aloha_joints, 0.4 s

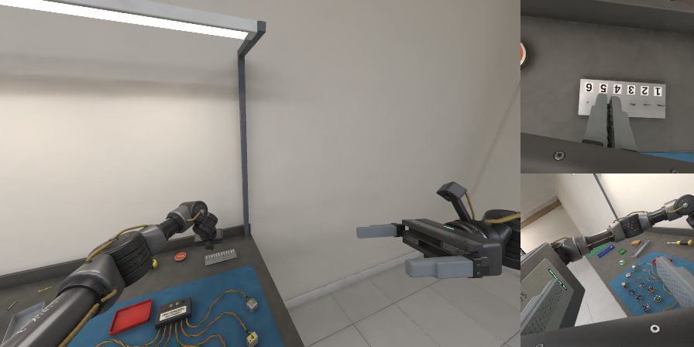R joints 52 47 -6 125 -59 41 -72, 398 -174 460, -11 99 -7, 96 9 -28, 110. L joints 78 20 -73 43 -65 -32 -62, 771 298 89, 44 13 -89, 29 -96 0, 4. Torso joints 780. Base. Camera 143 9 669, 94 9 -32, 10 -99 0
[1.361, 0.347, -1.271, 0.754, -1.140, -0.562, -1.083, 0.03, 0.903, 0.827, -0.101, 2.175, -1.037, 0.718, -1.253, 1.00, 0.780, 0.000, 0.000, 0.000]

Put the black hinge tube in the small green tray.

[1.377, 0.359, -1.260, 0.779, -1.178, -0.568, -1.061, 0.00, 0.903, 0.827, -0.101, 2.175, -1.036, 0.719, -1.253, 1.00, 0.780, 0.000, 0.000, 0.000]
